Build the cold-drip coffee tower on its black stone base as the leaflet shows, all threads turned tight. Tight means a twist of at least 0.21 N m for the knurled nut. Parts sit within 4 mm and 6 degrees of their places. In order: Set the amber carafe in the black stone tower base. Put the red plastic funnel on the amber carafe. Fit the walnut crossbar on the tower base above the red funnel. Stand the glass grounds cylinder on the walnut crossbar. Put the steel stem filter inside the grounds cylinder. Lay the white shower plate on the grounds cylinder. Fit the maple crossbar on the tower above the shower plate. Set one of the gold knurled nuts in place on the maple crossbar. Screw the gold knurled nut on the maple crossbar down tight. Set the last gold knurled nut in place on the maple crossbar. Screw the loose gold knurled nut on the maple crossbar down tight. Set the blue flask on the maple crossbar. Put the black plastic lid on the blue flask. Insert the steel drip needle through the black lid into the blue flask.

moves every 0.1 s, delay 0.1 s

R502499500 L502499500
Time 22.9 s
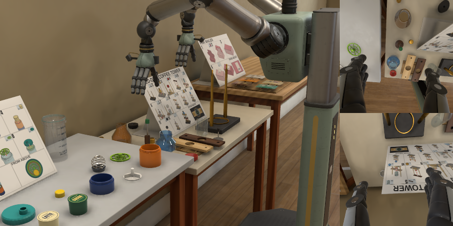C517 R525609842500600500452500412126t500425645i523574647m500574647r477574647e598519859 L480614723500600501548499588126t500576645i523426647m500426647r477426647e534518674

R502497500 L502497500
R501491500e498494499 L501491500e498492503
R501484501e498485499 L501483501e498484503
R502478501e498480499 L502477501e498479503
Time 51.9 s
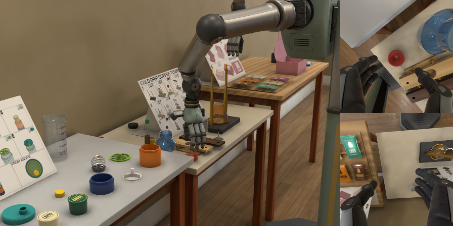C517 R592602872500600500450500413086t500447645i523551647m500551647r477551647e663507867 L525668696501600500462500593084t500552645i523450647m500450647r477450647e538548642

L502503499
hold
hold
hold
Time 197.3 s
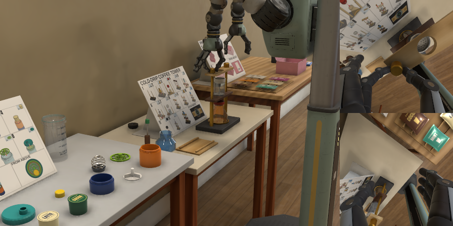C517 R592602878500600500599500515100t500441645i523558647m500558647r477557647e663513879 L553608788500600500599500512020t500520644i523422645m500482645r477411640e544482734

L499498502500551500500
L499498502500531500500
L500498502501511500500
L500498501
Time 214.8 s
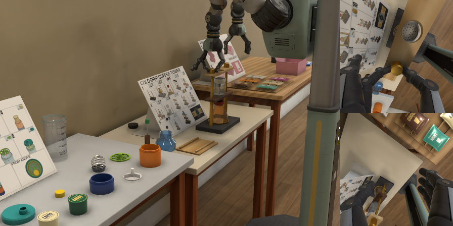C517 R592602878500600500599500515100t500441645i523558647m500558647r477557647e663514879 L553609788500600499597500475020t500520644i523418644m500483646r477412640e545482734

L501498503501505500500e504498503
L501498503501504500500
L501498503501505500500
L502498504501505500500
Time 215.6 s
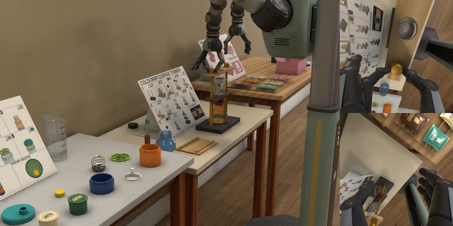C517 R592602878500600500599500515100t500441645i523558647m500558647r477557647e663514879 L553609788500600499591500459019t500520644i523418644m500483646r477412640e547480735

hold
hold
L501499499500500500500
hold
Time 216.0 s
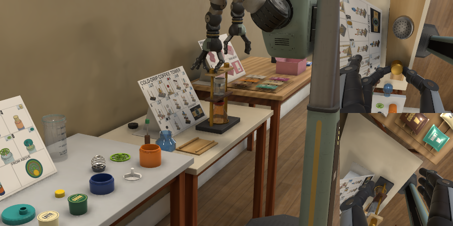C517 R592602878500600500599500515100t500441645i523558647m500558647r477557647e663514879 L553609787499600499589500455019t500520644i523418644m500484646r477412640e547480735

hold
hold
L500499498500500500500
hold
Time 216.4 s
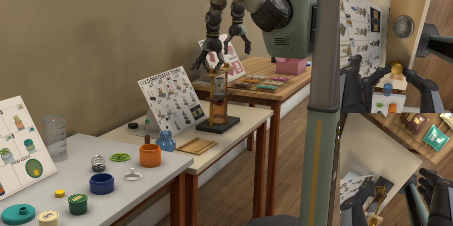C517 R592602878500600500599500515100t500441645i523558647m500558647r477557647e663514879 L553609787499600498589500455019t500520644i523418644m500484646r477412640e547480735

hold
hold
L501499499t500478491i500501500m500533482
L502499502501500500500t500489496m500517493
L503498504t500501500i500499500m500501500
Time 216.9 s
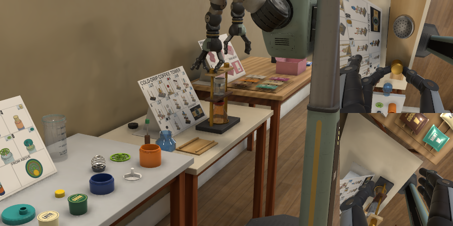C517 R592602878500600500599500515100t500441645i523558647m500558647r477557647e663513879 L553609787499600498590500456019t500520644i523419644m500484646r477412640e547480735

L503498504501499499500i500499500m500499500
L503499504501498499500
L502499502501497500500t500500499m500500499
L501499500501492500500t500501499
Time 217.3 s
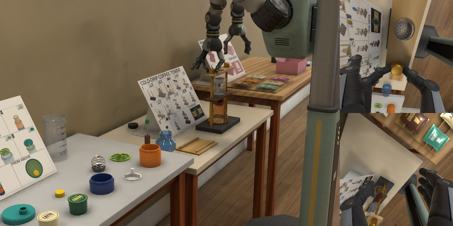C517 R592602878500600500599500515100t500441645i523558647m500558647r477557647e663514879 L553609789500600499591500458025t500523645i523418644m500480647r477412640e547481735

L500499499501474500500t500503499m500498499
L500500498501455500500t500503500
L501500498501447500500m500498500
L501499499501445500500t500500501e488510497
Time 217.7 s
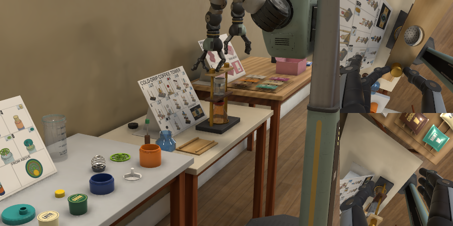C517 R592602878500600500599500515100t500441645i523558647m500558647r477557647e663513879 L553609789500600500600500505029t500525644i523418644m500479646r477412640e541484733

L501499499501446501500t500499500i500498498r500498499
L502499499501446501500t500499500i500494497m500499500r500496497
L501500499501445500500i500490494r500494495
L500500499500448500500m500499500r500495496
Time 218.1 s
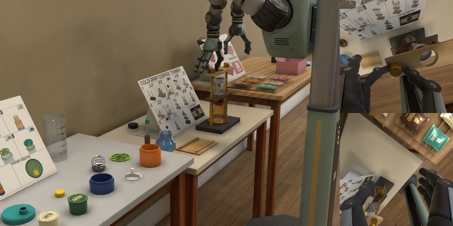C517 R592602878500600500599500515100t500441645i523558647m500558647r477557647e663513879 L554608789500600501563499577031t500525644i523414642m500477646r477410640e536489731

L500500498500468500500i500496497r500496497
L501499498500489500500r500496497
Li500495496
L501499499r500496497
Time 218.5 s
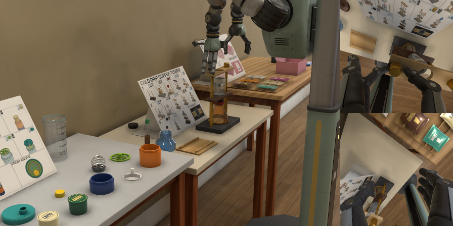C517 R592602878500600500599500515100t500441645i523558647m500558647r477557647e663513879 L553609789501600500529499596031t500525644i523412641m500476646r477410639e534491731

Lt500500501i500486489m500501501r500488490e503498502
L500500498500502500500t500496501i500486489m500504501
L500499498500504500500m500499500
L501499499500507500500t500495500
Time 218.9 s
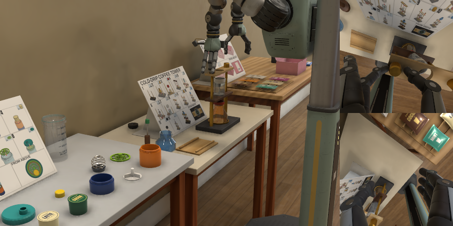C517 R592602878500600500599500515100t500441645i523558647m500558647r477557647e663514879 L553609789500600500531500595029t500524645i523402634m500477647r477403634e535490731

L501499499500510500500t500494500
L500499499500512500500t500497499m500505499
L500499498500512500500t500491496i500501500m500518495r500498498
L500500498500512500500t500483492i500503502m500530488r500501501
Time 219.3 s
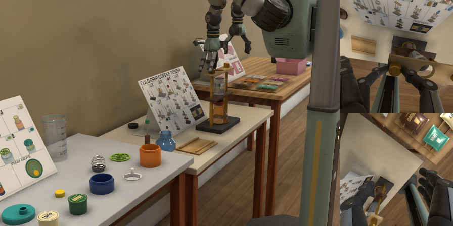C517 R592602878500600500599500515100t500441645i523558647m500558647r477557647e663514879 L553609789500600500545500589025t500519645i523399631m500477646r477402633e536489731

L501500499500513500500t500477489i500506505m500536482r500504503
L501499499500513500500i500505504r500505504
L501499499500513500500t500477489i500504503m500535482r500506504
L501499499500514500500i500504502r500506504
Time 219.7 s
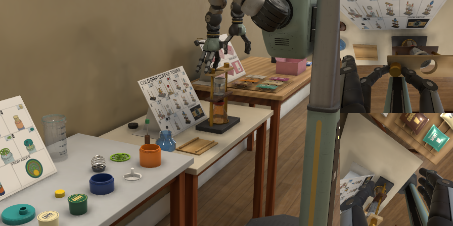C517 R592602878500600500599500515100t500441645i523558647m500558647r477557647e663514879 L553609789500600500562500579020t500518644i523407637m500480646r477406636e537488732

L501499499501513500500i500503502
L501499499501510500500i500503502r500505503
L500499499500497500500i500505503r500505503
hold
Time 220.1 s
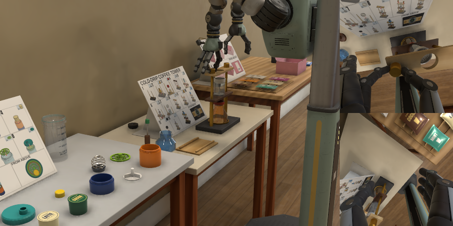C517 R592602878500600500599500515100t500441645i523558647m500558647r477557647e663514879 L554609789500600500572500569021t500518644i523411640m500480646r477412640e537488732

Li500503502r500504502
Li500503501
hold
Lt500485494m500530489r500502501
Lt500493500i500502501m500519495r500503501
Lt500520507i500505502m500487505r500506502
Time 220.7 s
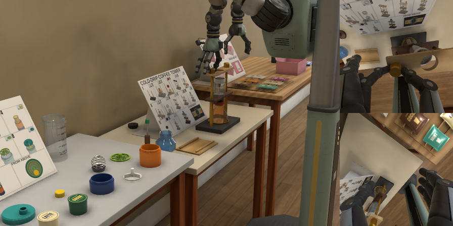C517 R592602878500600500599500515100t500441645i523558647m500558647r477557647e663514879 L553609789500600500568500573021t500518644i523417643m500480646r477418643e537488732

Lt500545505i500508504m500458504r500507503
Lt500551501i500507503m500449500r500506502
Lt500541497i500505502
Lt500527494m500479495r500502501
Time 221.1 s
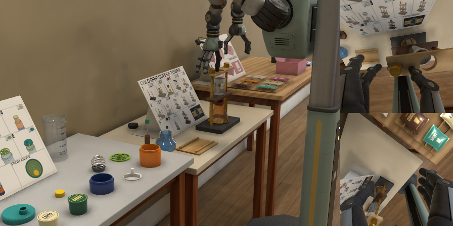C517 R592602878500600500599500515100t500441645i523558647m500558647r477557647e663514879 L553608790500600500569500573098t500555651i523424646m500440651r477425646e537488732

Lt500519493m500491497
Lt500509496
L501494497t500502498i500503500m500501499r500504500
L501481498t500495500i500506500m500505500r500507500
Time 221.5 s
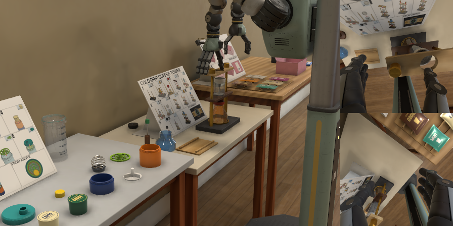C517 R592602878500600500599500515100t500441645i523558647m500558647r477557647e663514879 L553609789500600500569500573126t500575645i523426647m500427647r477426647e537488732

L498470495500499500500t500491500i500509500m500509500r500510500
L492467486500496500500t500489500i500510500m500510500r500510500
L484473475500494500500t500490500i500511500m500510500r500510500
L475487461500491500500t500492500i500511500m500510500r500510500e491491461
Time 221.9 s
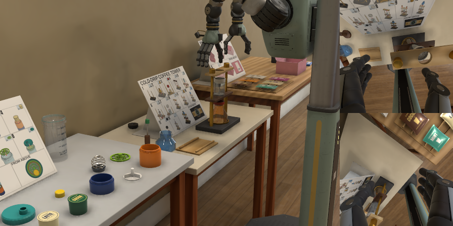C517 R593602878500600500599500515100t500441645i523558647m500558647r477557647e663514879 L551597786500600500566500575110t500565645i523437647m500437647r477438647e537481720

L468500452500489500500t500494500i500511500m500510500r500511500e487498457
L467510449500488500500t500494500i500504500m500510500r500504500e477513454
L468517450500488500500t500494500i500504500m500503500r500504500e466532450
L468521451500488500500t500492500i500504500m500503500r500503500e465543449
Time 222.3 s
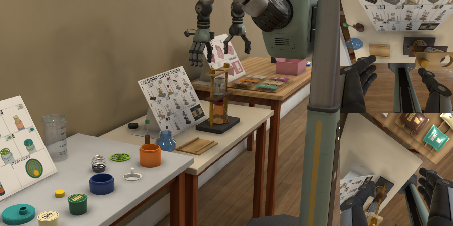C517 R592602878500600500599500515100t500441645i523558647m500558647r477557647e663514879 L537598766500600500552500585091t500558646i523447647m500449647r477448647e527486699

L468523452499488500500t500499500i500503500e472544450
L469525451499489500500t500502500i500499500m500499500r500499500e479546449
L471526453500489501500t500500499i500501500m500501500r500501500e488541452
L471527454500489501500t500496499m500501499
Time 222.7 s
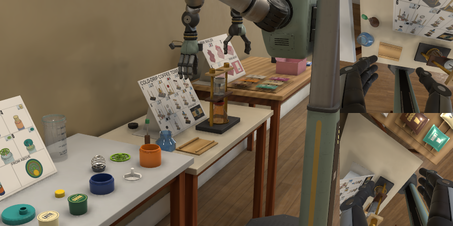C517 R592602878500600500599500515100t500441645i523558647m500558647r477557647e663514879 L523608745501600500536499593088t500556646i523449647m500449647r477449647e518505675

L470529454499489500500t500490500i500505500m500504500r500505500e500534459
L471531456500489500500t500499500i500500499m500499500r500500499e503535462
L472534457500490501500t500498500i500501500m500501500r500501500e505534466
L474537460500490501500t500501500i500499500m500499500r500499500e505536473
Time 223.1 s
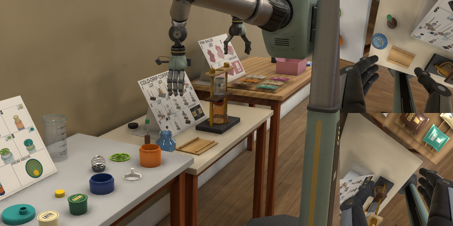C517 R592602878500600500599500515100t500441645i523558647m500558647r477557647e663514879 L509622725501600501520499598082t500550645i523452647m500451647r477452647e520520657

L477541464500491501500e505536478
L480545470500493501500e504536484
L486543479500495501500e501530494
L493534489500497501500e498518502
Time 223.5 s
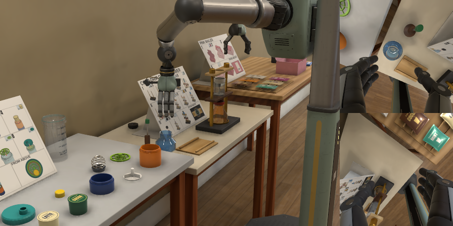C517 R592602878500600500599500515100t500441645i523558647m500558647r477557647e663514879 L499641710501600500508500600082t500551645i523451647m500451647r477451647e521535650

L498523496
L501510500
hold
L501498500500500500500
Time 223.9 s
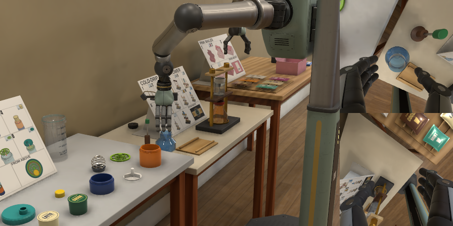C517 R592602878500600500599500515100t500441645i523558647m500558647r477557647e663514879 L497650709500600500506500600082t500551645i523451647m500451647r477451647e521538651

hold
hold
hold
hold
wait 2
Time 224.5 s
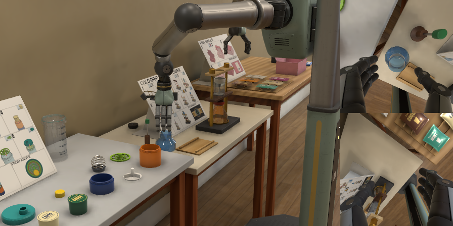C517 R592602878500600500599500515100t500441645i523558647m500558647r477557647e663514879 L497650709500600500506500600082t500551645i523451647m500451647r477451647e521538651

L502499500
hold
hold
L502508501t500498500i500501500r500501500
L503516502t500495500i500504500m500504500r500504500e498514505
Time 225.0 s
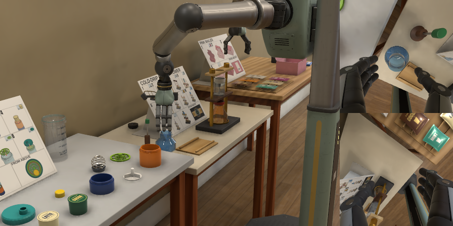C517 R592602878500600500599500515100t500441645i523558647m500558647r477557647e663514879 L498651709500600500506500600082t500551645i523451647m500451647r477451647e520538651

L503521501t500492500i500508500m500507500r500508500
L501522500t500489500i500510500m500510500r500510500
L500513500i500512500m500511500r500512500
L501504499t500493500i500512500m500512500r500512500
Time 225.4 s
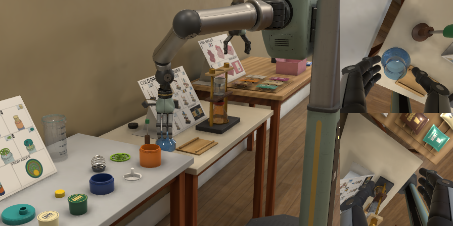C517 R592602878500600500599500515100t500441645i523558647m500558647r477557647e663514879 L498659709500600500506500600064t500542645i523461647m500460647r477461647e519544653

Lt500494500i500512500m500512500r500512500
Lt500492500i500512500m500512500r500512500
Lt500490500i500505500m500507500r500505500
Li500505500m500501500r500505500
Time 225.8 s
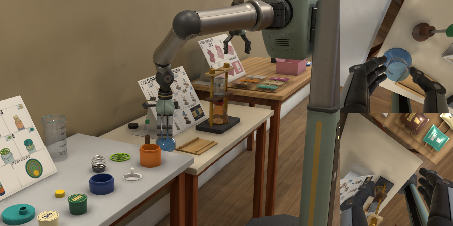C517 R592602878500600500599500515100t500441645i523558647m500558647r477557647e663514879 L498659709500600500506500600048t500536646i523474647m500470647r477474647e520544653

Lt500496499i500501500m500504499r500501500
Lt500490497i500505498m500511497r500505498
Lt500484495i500508498m500516496r500508498
Lt500482494i500509497m500517495r500509497
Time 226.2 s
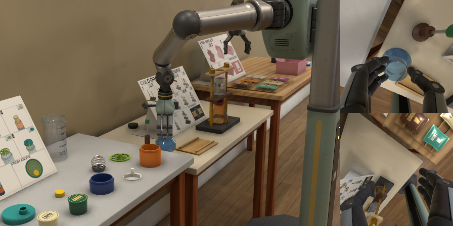C517 R592602878500600500599500515100t500441645i523558647m500558647r477557647e663514879 L498660709500600500506500600047t500533645i523476646m500468647r477477646e520544653

Lt500480494i500510497m500519495r500509498
Lm500520495
L501497500i500509498r500507499
L501485501
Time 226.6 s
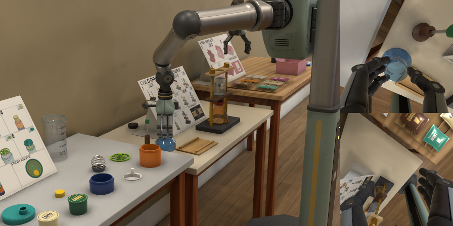C517 R592602878500600500599500515100t500441645i523558647m500558647r477557647e663514879 L498659709500600500506500600046t500532645i523477646m500469647r477479646e520544653

L502471502
L508458509
L513451517500501500500
L517449525500502500500
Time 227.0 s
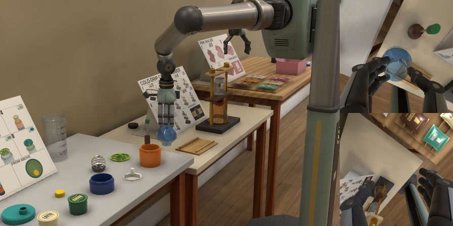C517 R592602877500600500599500515100t500441645i523558647m500558647r477557647e663514879 L501643713500600501506499600046t500532645i523478646m500469647r477479646e521538650

L520451530499502500500e492478516
L523453534499503500500e489473526
L524456535500503499500e491462531
L525457536500503499500e492460535
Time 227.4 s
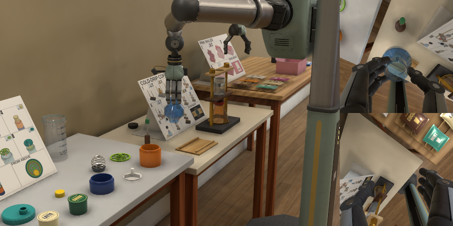C517 R592602878500600500599500515100t500441645i523558647m500558647r477557647e663514879 L511622728500600501511499599046t500532645i523478646m500469647r477479646e518525660

L525460535499502500500e496458537
L526460537500502500500e499461540
L526461538500503500500e502463540
L526461539500503499500e506463540
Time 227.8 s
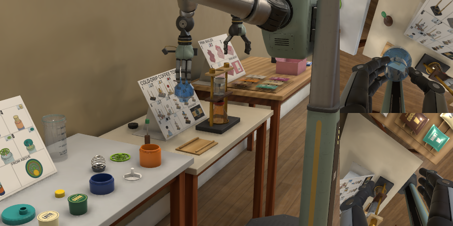C517 R592602878500600500599500515100t500441645i523558647m500558647r477557647e663514879 L522605745499600500515500599046t500532645i523478646m500469647r477479646e517508676

L526463539500503499500e508468539
L527463540500503500500e511470539
L527464539500503500500e517466539
L527465540500503499500e518470538
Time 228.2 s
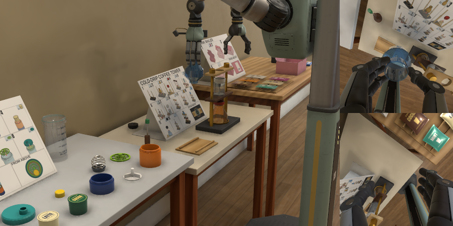C517 R592602878501600500599499515100t500441645i523558647m500558647r477557647e663514879 L534589762500600499519501598046t500532645i523478646m500469647r477479646e523493693

L528465541501503499500e518477538
L528468541501503500500e518482539
L528471542500503500500e520485541
L530474544500503500500e523487544
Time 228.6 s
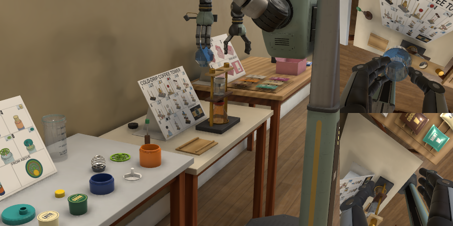C517 R592602878500600500599500515100t500441645i523558647m500558647r477557647e663514879 L546575782500600499524501597046t500532645i523478646m500469647r477479646e532483711

L531480545500503500500e524491544
L530490543501503500500e523497544
L527504539501503500500e520504541
L520521529501503500500
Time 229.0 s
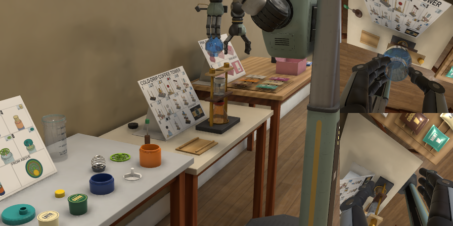C517 R593602878500600500599500515100t500441645i523558647m500558647r477557647e663514879 L559571801500600499528501596046t500532645i523478646m500469647r477479646e542481730

L513534518
L506533508
L502525501
L501513498
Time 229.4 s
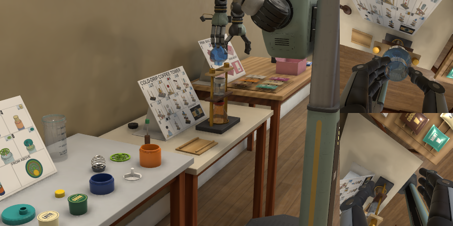C517 R592602878500600500599500515100t500441645i523558647m500558647r477557647e663514879 L563584807500600499529501596046t500532645i523478646m500469647r477479646e541489738

hold
Li500508498r500507497
hold
hold
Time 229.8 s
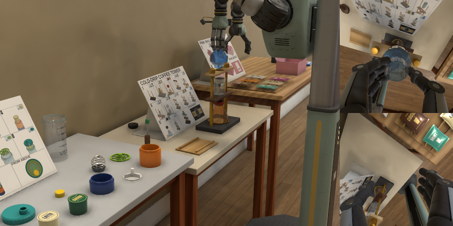C517 R592602878500600500599500515100t500441645i523558647m500558647r477557647e663514879 L563585807500600499530501596046t500532645i523478646m500469647r477479645e541489739

hold
L499499497
hold
hold
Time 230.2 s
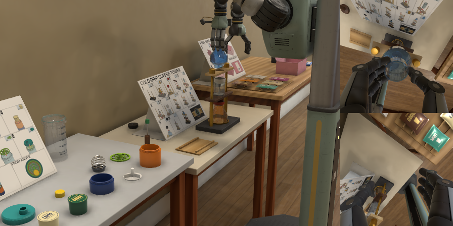C517 R592602878500600500599500515100t500441645i523558647m500558647r477557647e663514879 L563586806500600499530501596046t500532645i523478646m500469647r477479645e541489738

hold
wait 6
L502500498
L503502498
L504503498
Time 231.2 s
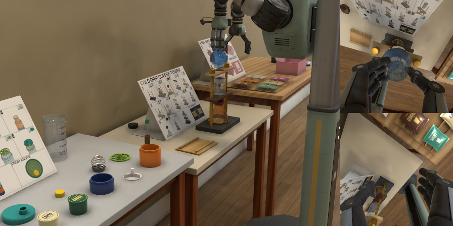C517 R592602878500600500599500515100t500441645i523558647m500558647r477557647e663514879 L563586806500600499530501596046t500532645i523478646m500469647r477479645e541490738

L503503498
L502503499
L501504498
L500504498
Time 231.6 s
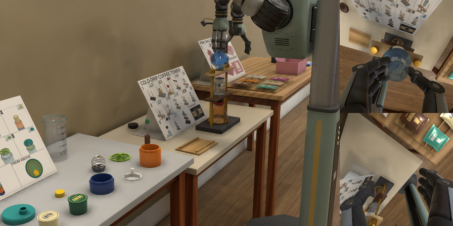C517 R592602878500600500599500515100t500441645i523558647m500558647r477557647e663514879 L564588807500600499530501596046t500532645i523478646m500469647r477479645e540491739

L500504498
L500504498
L501504498
L501504498
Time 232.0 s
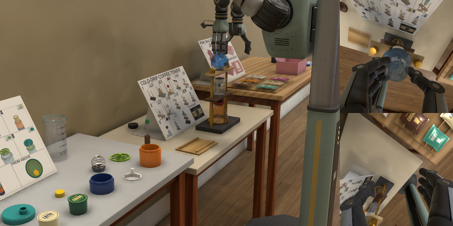C517 R592602878500600500599500515100t500441645i523558647m500558647r477557647e663514879 L564590806500600499529501596046t500532645i523478646m500469647r477479645e540492740

L500504498
L500504499
L501503499
L501499498
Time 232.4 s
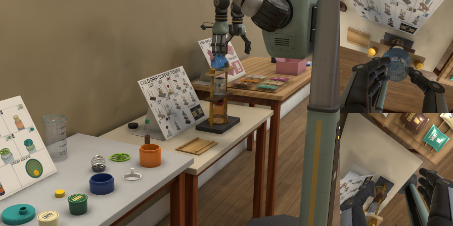C517 R592602878500600500599500515100t500441645i523558647m500558647r477557647e663514879 L564592806500600499529501596045t500532644i523478646m500469647r477479645e539493740

hold
hold
hold
hold
hold
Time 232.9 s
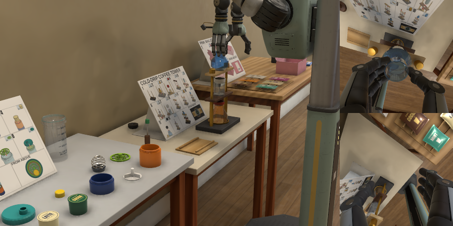C517 R592602878500600500599500515100t500441645i523558647m500558647r477557647e663514879 L564592806500600499529501596046t500532645i523477646m500469647r477479645e539493740

L501500499t500485497i500506499m500515497r500505499
Lt500495499i500502499m500505499r500502499
Lt500501500i500499500m500499500r500499500
hold
L500499499t500501500i500499500m500499500r500499500
L500498498i500499500r500499500
L501496498t500503500i500497500m500498500r500497500
L501492498t500507500i500490500m500494500r500490501
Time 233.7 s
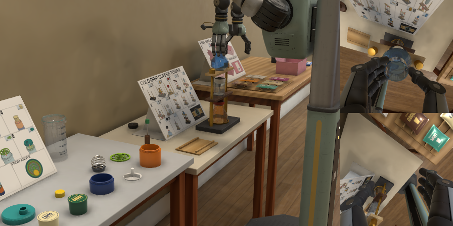C517 R592602878500600500599500515100t500441645i523558647m500558647r477557647e663514879 L564591806500600499530501596051t500535645i523475646m500466647r477477645e540492740

L500483498500499500500t500511500i500484500m500491500r500483501
L497475497500496500500t500512500i500484500m500490499r500482501
L489476495501485500500t500512500i500485500m500489499r500484500
L480481493501472500500t500510500i500489500m500491499r500488500
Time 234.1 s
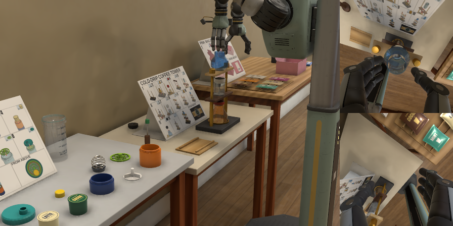C517 R593602878500600500599500515100t500441645i523558647m500558647r477557647e663514879 L562582806500600500519500598072t500546645i523458646m500456647r477459647e540489736

L474490491500463499500t500506500m500495500e494497487
L470495490500458500500t500502500e494497487
L469498489500457501500e489504488
L470501489500457500500e491502489
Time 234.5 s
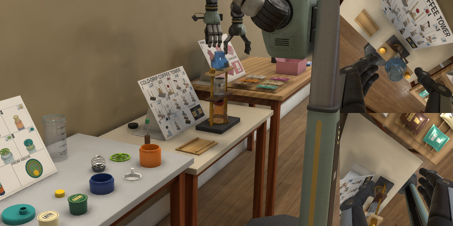C517 R592602878500600500599500515100t500441645i523558647m500558647r477557647e663514879 L549580802501600500459500591082t500551645i523452646m500451647r477452647e536489730

L470503489500456500500e492503489
L470503489500456501500e490506490
L470505489500457501500e492505491
L469505490501457501500e492506492
